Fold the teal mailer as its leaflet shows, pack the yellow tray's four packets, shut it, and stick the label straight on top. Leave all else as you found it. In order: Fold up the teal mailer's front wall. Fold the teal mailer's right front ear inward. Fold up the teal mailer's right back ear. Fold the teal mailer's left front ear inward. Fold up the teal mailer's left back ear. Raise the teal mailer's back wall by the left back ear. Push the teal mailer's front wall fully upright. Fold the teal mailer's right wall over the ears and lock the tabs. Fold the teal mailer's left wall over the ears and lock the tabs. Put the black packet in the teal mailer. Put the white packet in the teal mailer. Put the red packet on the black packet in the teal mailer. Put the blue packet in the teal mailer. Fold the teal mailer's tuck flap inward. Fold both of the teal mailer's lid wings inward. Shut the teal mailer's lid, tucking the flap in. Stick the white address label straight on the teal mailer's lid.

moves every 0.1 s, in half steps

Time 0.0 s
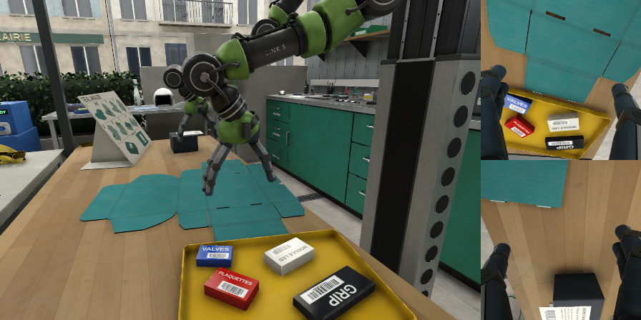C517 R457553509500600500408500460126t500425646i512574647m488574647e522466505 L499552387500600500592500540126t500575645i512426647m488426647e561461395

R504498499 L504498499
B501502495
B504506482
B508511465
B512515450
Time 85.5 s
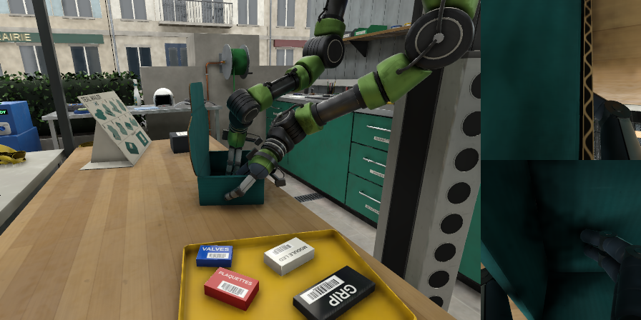C517 R490573465482598503507504400059t500458645i512532643m488536646e567481487 L491570410427569499502500400004t500511643i512490643m488490645e593484392

hold
Li500508497m500517492
L501502502497498507500
hold
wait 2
R500500500500500500500
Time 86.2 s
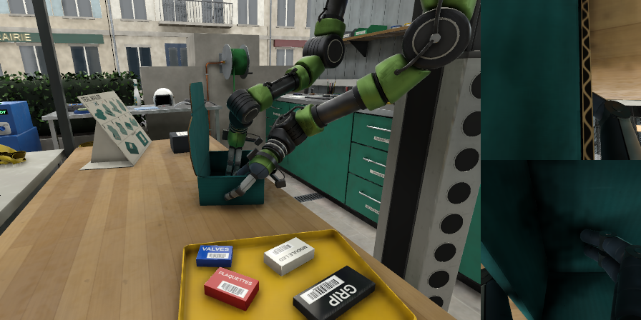C517 R490573465482598503507504400059t500458645i512532643m488536646e567481487 L491570410427568498501497400004t500511643i512489643m488490645e593484392

hold
hold
hold
R502500499500500500500
hold
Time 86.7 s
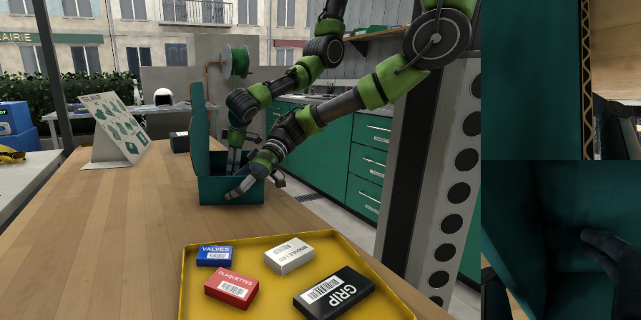C517 R490572465484599502507503400058t500459645i512532645m488536646e567481488 L491570410426568498501497400004t500511643i512489643m488490645e593484392

hold
hold
hold
R503512501505500504500t500503500m500501501 L503500501498498504500t500492497i500504499m500509497
R506520501506498505500t500501500m500502500 L504498502499498503500t500499500i500501500m500501500
R507522503t500499500i500508501m500504500 L506496501498498501500t500501500i500499500m500499500
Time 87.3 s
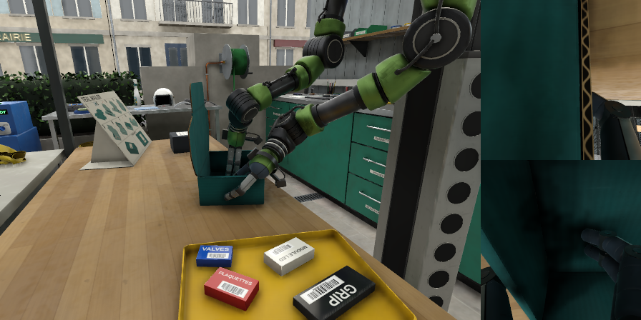C517 R490572465483598502507504400060t500458646i512533644m488538647e567481487 L492570410427568498501497400006t500512644i512489644m488489646e593484392

R507522503i500508502 L506494501498500501500t500502500i500497500m500497500
Ri500510503 L503492501t500503499i500496499m500496499
Ri500511504 L503486501t500509500i500491501m500489500
R506512505i500513505 L501464502501500502500t500519502i500481503m500481501
R506502505503502501500t500501500i500515505 L500438500t500525502i500474503m500475501
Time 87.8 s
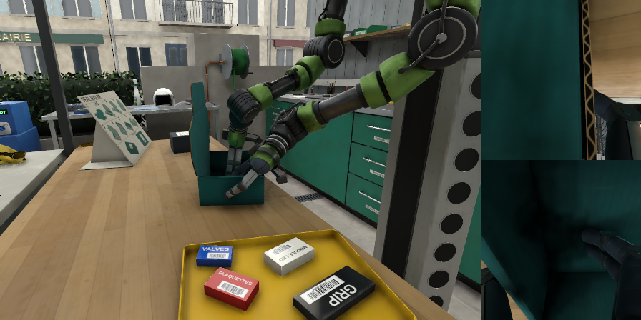C517 R490572465482598502507503400062t500457646i512533644m488540646e567481487 L492566410427568497500497400035t500527645i512474646m488475646e595484391

R507478507i500516505 L502406499t500523501i500476501m500476500
R507448510i500517504 L504386495502498499500t500515500i500485500m500484500
R506408513i500514502 L518398473503494493500
R503378518501502502500i500498499 L533426446504488485500
R503380537501506502500i500492498 L548462415507482475500
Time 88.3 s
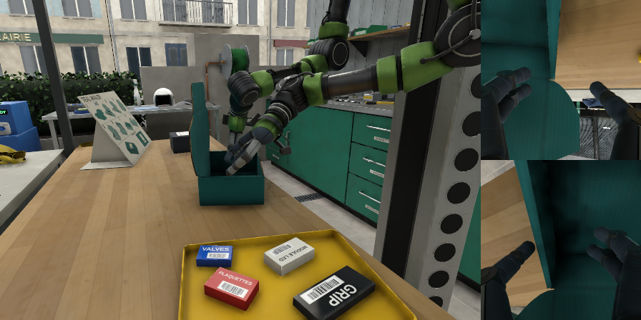C517 R491558467482598503506504400068t500458646i512547648m488540646e573482491 L495548405430572496504499400074t500546645i512455646m488455647e604484385

R498398557501512502500 L556488395511478470500i500499500
R492434591500522500500i500496499 L562506382512476468500
R487466618500532500500i500498500 L564512378512476465500
R484486638500538500500 L564514378511476463500
R484496645501540502500 L567514378511474463500
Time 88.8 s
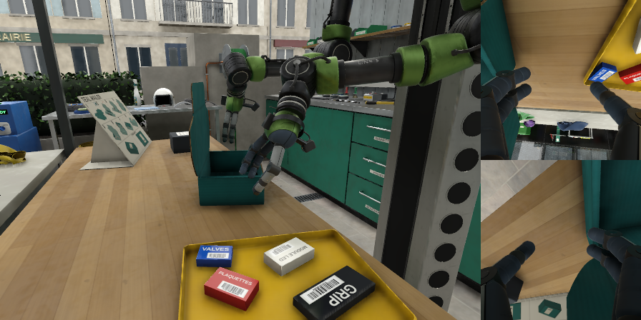C517 R488547488483598506488504401065t500458646i512541647m488540646e576483496 L507549381451587493521504402074t500546645i512455646m488455647e614482386

R483498648501542502500 L567514378511474463500
R485498647501542502500 L567514376512474465500
R485498647501542502500 L566514374512474465500
R485498640503538501500 L566514374509474464500
R490498602503528501500 L564514375509474464500
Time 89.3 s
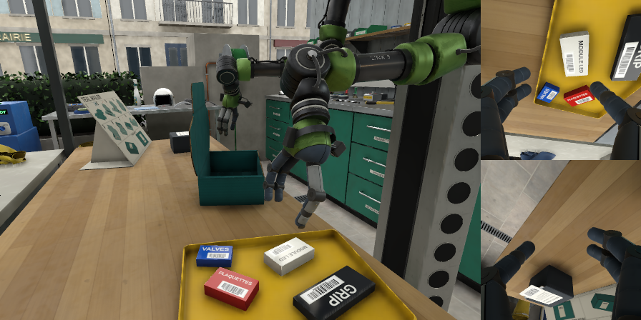C517 R485547518485598510460504408065t500458646i512541647m488540646e573483500 L521552355475597495539505408074t500546645i512455646m488455647e612483394

R496498557 L564516375511474463500
L566516374511474463500
L564516378509476464500
L548510411506482474500
R502500499500500500500
